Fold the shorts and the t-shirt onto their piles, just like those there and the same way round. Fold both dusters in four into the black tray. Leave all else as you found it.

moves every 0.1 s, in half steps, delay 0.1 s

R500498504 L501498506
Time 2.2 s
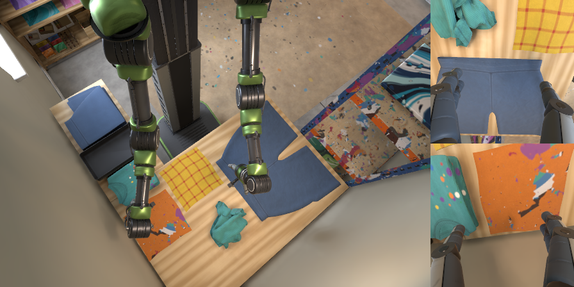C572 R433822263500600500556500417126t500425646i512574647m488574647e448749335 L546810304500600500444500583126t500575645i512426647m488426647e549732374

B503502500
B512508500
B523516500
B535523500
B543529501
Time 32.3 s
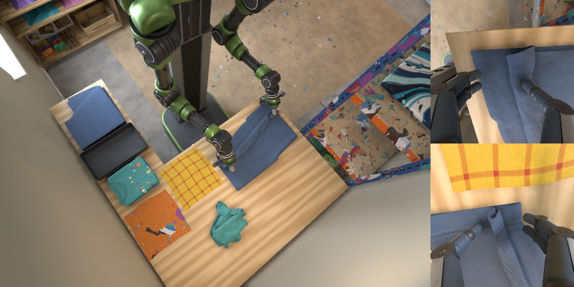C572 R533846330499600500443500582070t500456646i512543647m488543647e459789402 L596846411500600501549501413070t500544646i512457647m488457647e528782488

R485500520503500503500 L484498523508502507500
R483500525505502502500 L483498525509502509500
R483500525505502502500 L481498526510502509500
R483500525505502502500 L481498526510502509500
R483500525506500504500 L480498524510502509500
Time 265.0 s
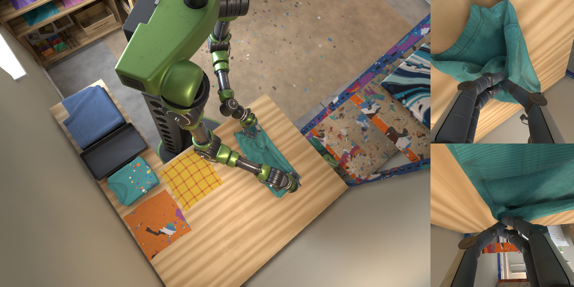C572 R627841310557573538444500583000t500496645i512507646m488499645e509784336 L571836368540585465589455492000t500505645i512495645m488496648e521783473

R492516493 L483534486505522487500
R493516494503500497500 L484536488506520489500
R494516496503500497500 L489532490506516489500
R497512497 L492526493505512491500
L497516497502508495500
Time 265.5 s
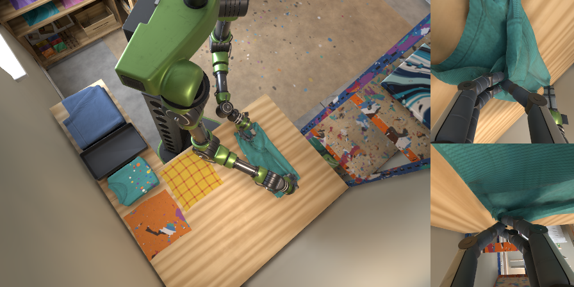C572 R625843309559570540444500583000t500496645i512507646m488499645e507784336 L567842365543583463582447478000t500505645i512495645m488496648e523783473

hold
hold
hold
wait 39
R502504499 L498506501
R501506497 L493508503499500498500
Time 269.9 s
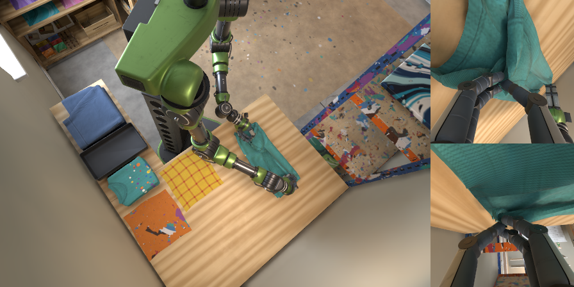C572 R625844309560570540444500583000t500497645i512507646m488499645e507784336 L567843364543582462581446476000t500505645i512495645m488496648e523783473

L486510504498500496500
R501506497 L485510507
L489508505
R500504500
hold
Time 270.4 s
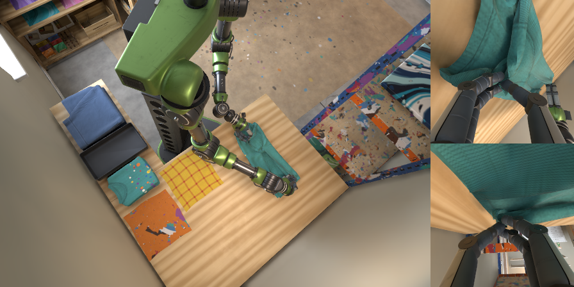C572 R624844308560570540444500583000t500497645i512507646m488499645e507784336 L564844365545581462580445476000t500505645i512495645m488496648e525783474

hold
hold
R503504501500498500500
hold
hold
Rm500484490 Lt500474484m500523487
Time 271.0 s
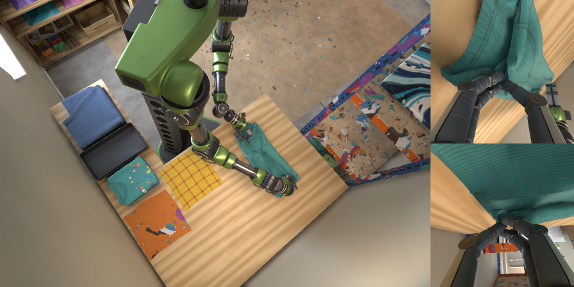C572 R624844308559570540444500583000t500497645i512507646m488499645e507784336 L564844365545581462580445476000t500505645i512495645m488496648e525783474

Rt500517489i500486493m500491494 Lt500482489i500511494m500515491
Rt500498497i500500498m500507499 Lt500500497i500497499m500498497
Rt500484500i500512500m500517501 Lt500514500i500486501m500487499
Rt500481501i500515501m500515501 Lt500518501i500484502m500485500
Rt500482502i500515501m500517502 Lt500519501i500484502m500483500
Rt500492501i500507501 Lt500509501i500492501m500491501
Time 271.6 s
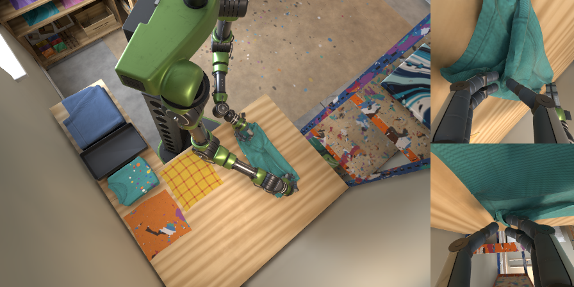C572 R624844308559570540444500583016t500482645i512517646m488513646e507784336 L564844365545581462580445476017t500518645i512483646m488484646e525783474

Lt500502500i500497500m500496500
hold
Rt500501500i500499500 Lt500498500m500501500
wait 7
Li500498501
hold
hold
hold
R503494503497500503500 L502494504501502502500
R503484503494500507500 L498486505503504503500
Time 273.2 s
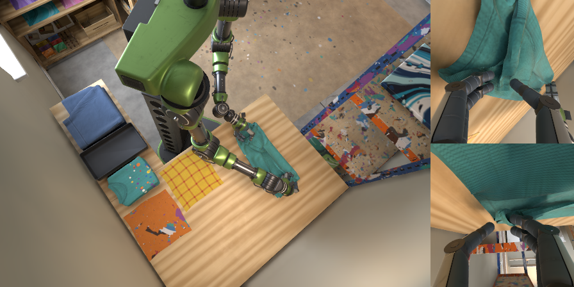C572 R624844308559570540444500583026t500478645i512521647m488521646e507784336 L564844365545581462580445476026t500522646i512478647m488479647e525783474

R503470503490500513500 L493472510506506504500
R502460504488502518500 L490462511509508505500i500501500
R502454504486502522500 L488456512511508504500
R503452503485502524500 L488454512511508504500
R503458501487500521500 L490462511509506505500
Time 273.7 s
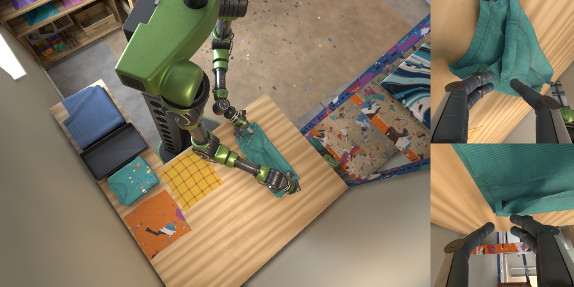C572 R624838308553577536444500583026t500478645i512521647m488521646e507784337 L562838367541584464580448470026t500522646i512478647m488479647e525782477

R503468501489500516500 L493470508507506506500
R503482501493500510500 L495484504
L499494503503502501500
hold
hold
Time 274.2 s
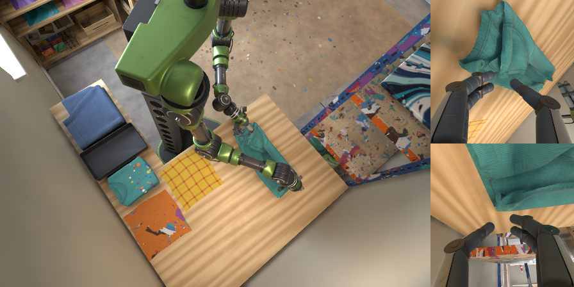C572 R624832308544585530444500583026t500478645i512521647m488521646e510784337 L560832368537586467580452465026t500522646i512479647m488479647e525782479

hold
B500502497
B500507488
B501514475
B502522462
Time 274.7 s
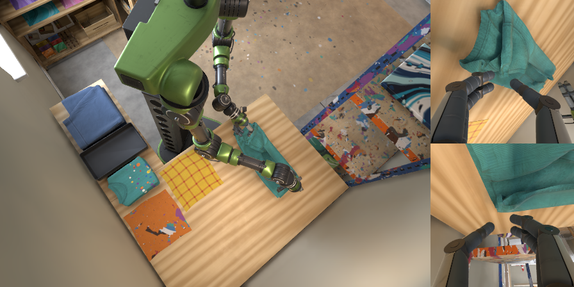C572 R622832306545585529446500584026t500478645i512521647m488521646e509784337 L559832368537586466579451463026t500522646i512479647m488479647e526782480

B503529450
L506502504 B503535439
R503504503 B504539430
B504542424
B505543420
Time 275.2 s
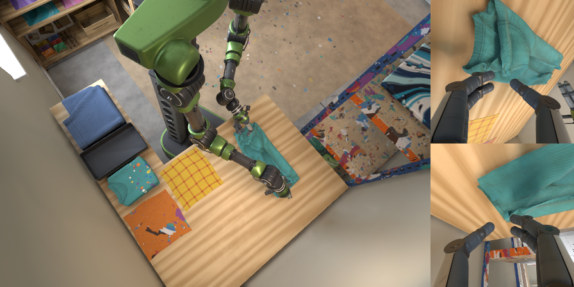C572 R608831297550585519464500593026t500478645i512521647m488521646e504784348 L559832370529586459570451448026t500522646i512479647m488479647e547782485

B505544419
B506544421
B505542425
B505540430
B503535439
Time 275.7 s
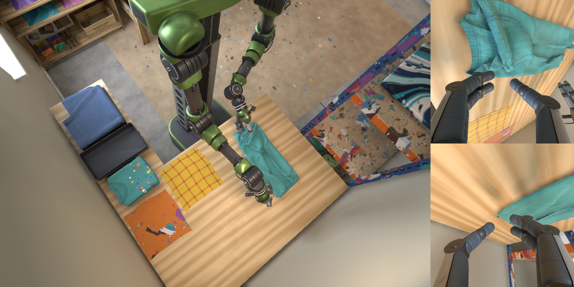C572 R586832287553585505491500600026t500478645i512521647m488521646e499784366 L559832371517587453553452430026t500522646i512479647m488479647e578782485

B502528450
B501520462
B501513475
hold
hold
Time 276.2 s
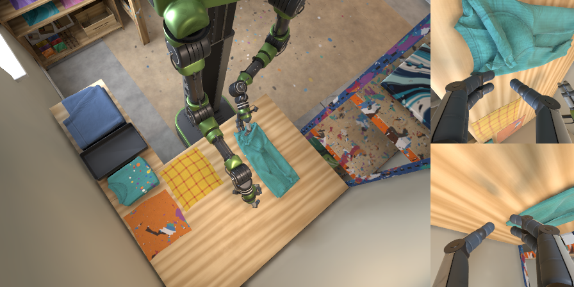C572 R572832285553585497506500600026t500478645i512521647m488521646e498784377 L558832371510586451542452423026t500522646i512479647m488479647e596782480

hold
hold
hold
hold
hold
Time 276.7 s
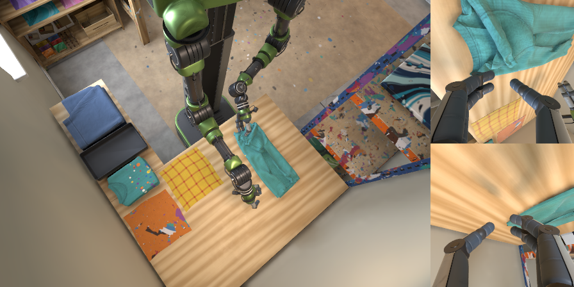C572 R572832284553585497506500600026t500478645i512521647m488521646e498784377 L558832371510586451542452423026t500522646i512479647m488479647e597782480

hold
hold
hold
R505498502499496503500t500495500i500505500m500505500 L515496493503498501500t500505500i500495500m500495500
R514496502496490506500 L535492484503494503500
R528494503493482510500 L564486471509490505500
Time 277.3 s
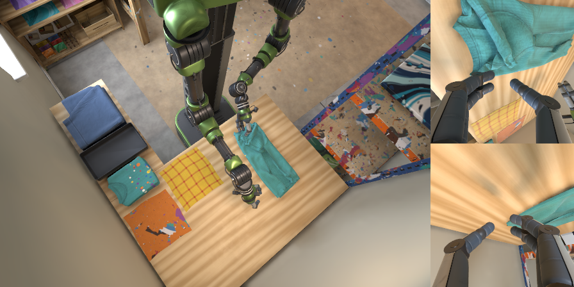C572 R573832284553585497505500600027t500477645i512522647m488522646e498784377 L558832371510587451543452423027t500523646i512478647m488478647e597782480

R537494503491478515500 L583482461510488507500
R541494504489474516500 L595480453512486508500
R543494503488472518500 L600482449512484508500
R542494505488470518500 L598484445512484508500
R542496505488470518500 L597488441514484507500
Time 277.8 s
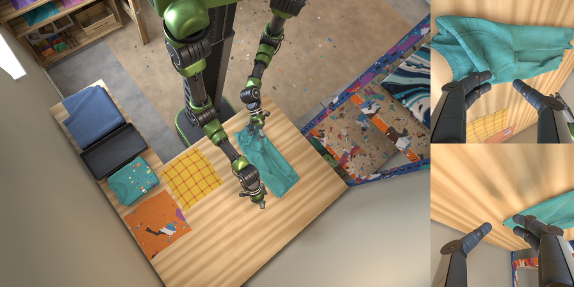C572 R580831285544590499489506599036t500473645i512526647m488526646e503782373 L575828363509591459551460424036t500527646i512474647m488474647e587783481

R543496507488470518500 L594490436515484509500
R543498507488472518500 L592494432515484509500
R543498507490474517500 L588496428512486508500
R543500507491476515500 L585500425514492507500
R542502510493480514500 L581502422514498507500
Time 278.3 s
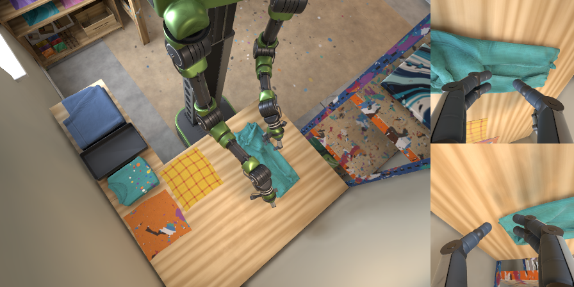C572 R588830286532595500468511594036t500473645i512526647m488526646e509780368 L595826349507595469562472427036t500527646i512474647m488474647e578786465

R540504511497484512500 L580504418514504507500
R538506511498486514500 L580510418511506506500
R539508509499486512500 L579514417511508506500
R537510510499486512500 L577518417511508506500
R538510511499488512500 L574520416512508508500
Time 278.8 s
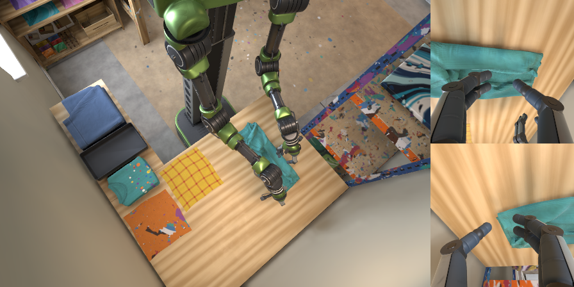C572 R597831287522598501455510589036t500473645i512526647m488526646e516776365 L611828332502598479562483423036t500527646i512474647m488474647e582785442

R536512512499488512500 L572522415511508506500
R534514513499488512500 L567524415511508506500
R528512509500490509500 L555522427509508505500
R521510508499492507500 L543518444506506504500
L525510467
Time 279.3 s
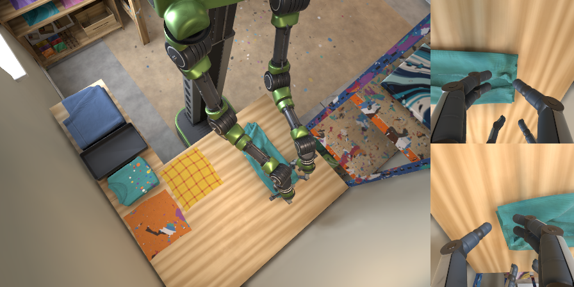C572 R604833289514599502447506584036t500473645i512526647m488526646e523772362 L626833314496599488558493419036t500527646i512474647m488474647e591777418

hold
R499500503 L502500499500500500500
R499500503500500500500
hold
L498502501
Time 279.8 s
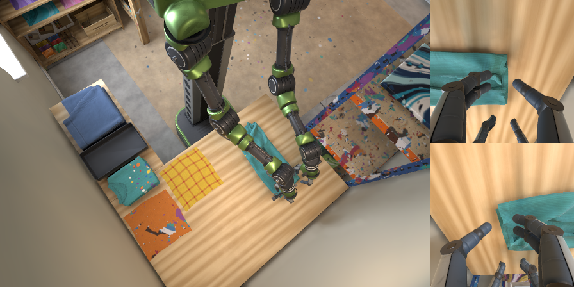C572 R606834290512599501445505583036t500473645i512526647m488526646e525771361 L629834310494599490557495418036t500527646i512474647m488474647e594774412

R501506502 L498506501
R501512502501500502500 L498512501502500499500
R503522503 L501524502
R506532504502498504500 L501534502504502500500
R509542505504498505500 L503542501505502502500
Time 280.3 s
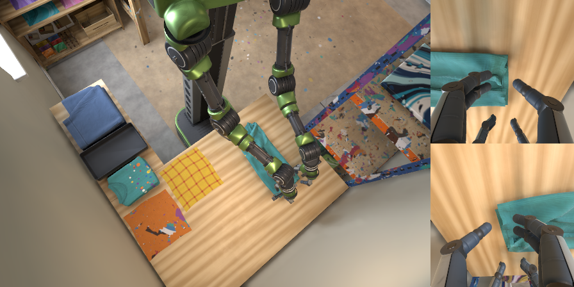C572 R606836290511599502445504583036t500473645i512526647m488526646e526771361 L629836310494599491557495418036t500527646i512474647m488474647e594774412

R511546504505498506500 L503546501505502502500
R511542504 L503544503505500502500
R509534505502500504500 L501536502504500500500
R504524505 L501524502
hold
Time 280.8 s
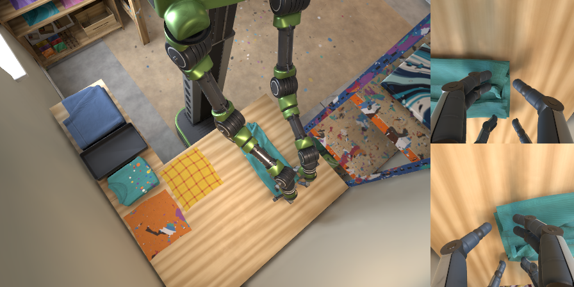C572 R608844290507600505444500583036t500473645i512526647m488526646e531766357 L630844310493600494556499417036t500527646i512474647m488474647e596772408

hold
R499500503500500500500
hold
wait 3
R496500502
R495498502 L495498504
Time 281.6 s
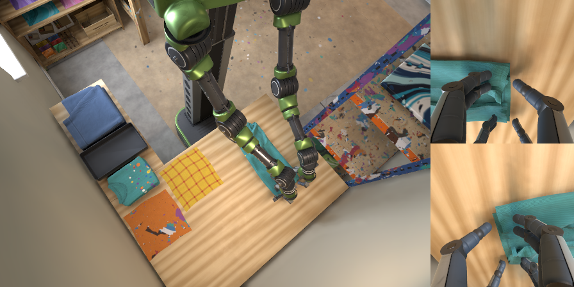C572 R609846291507600505444500583036t500473645i512526647m488526646e532765357 L630846310493600495556500417036t500527646i512474647m488474647e596771407

hold
hold
hold
L498500501
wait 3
R499502503 L499502503
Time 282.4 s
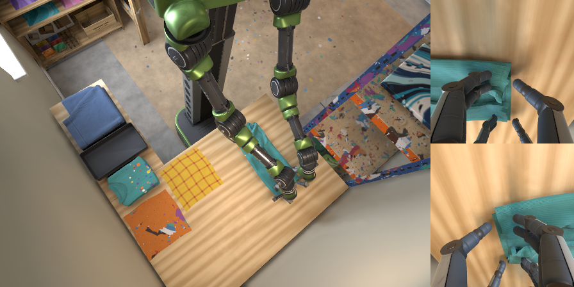C572 R608845291507600505444500583036t500473645i512526647m488526646e531766357 L630846310493600495556500417036t500527646i512474647m488474647e595771408

R499504503 L499504503
R499508503 L498508501
R499508503 L498510501
R499510503 L498510501
R499510503 L498510501
R499508503 L498508501
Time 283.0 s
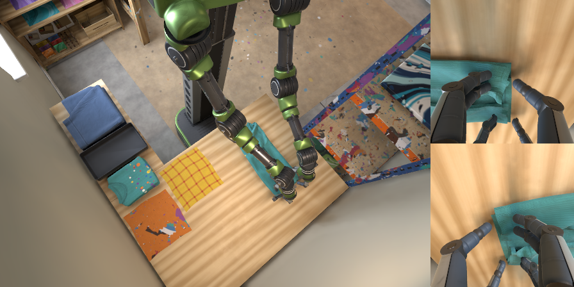C572 R608847291507600505444500583036t500473645i512526647m488526646e532765357 L630847310493600495556500417036t500527646i512474647m488474647e596771407

R499508503 L498508501
R499510503 L498508501
R498510501 L498510501
R498510501 L498510501
R498510501 L498510501
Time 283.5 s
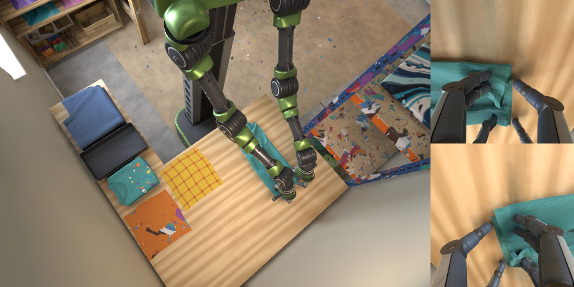C572 R608849291507600505444500583036t500473645i512526647m488526646e532765356 L630849310493600495556500417036t500527646i512474647m488474647e596771407

R499510503 L498510501
R498498501 L499500503
hold
Li500500499
hold
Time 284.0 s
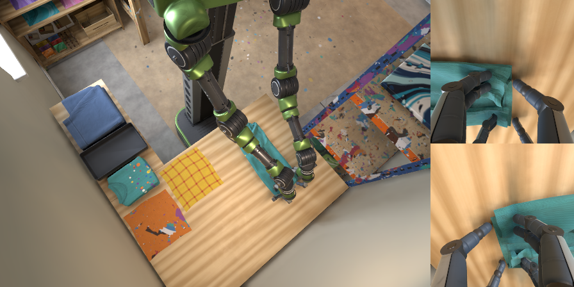C572 R608849291507600505444500583036t500473645i512526646m488526646e533764356 L629849310493600495556500417036t500527646i512474647m488474647e596770406

R499500503
hold
Li500500501
R499502503 L498502501
R499506503 L498506501
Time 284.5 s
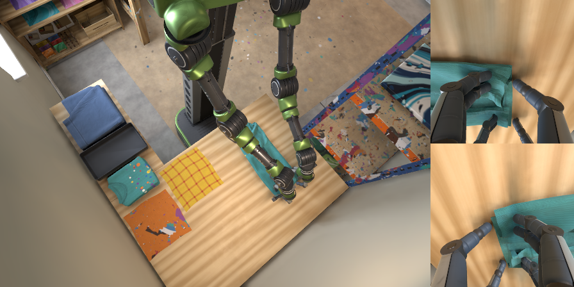C572 R608849291507600505444500583036t500473645i512526646m488526646e533764356 L629849310493600495556500417036t500527646i512474646m488474647e596771407

R499508503 L498508501
R499510503 L498510501
R499510503i500500501
hold
Li500499500
